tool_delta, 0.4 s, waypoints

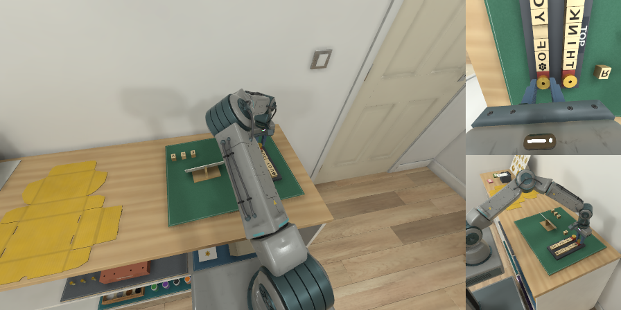R 128 660 700, 0 100 1, -95 1 -32, 26. Base. Camera 719, 0 73 69, 100 0 0

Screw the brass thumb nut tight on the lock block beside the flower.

R503501500500502554515 B500500500
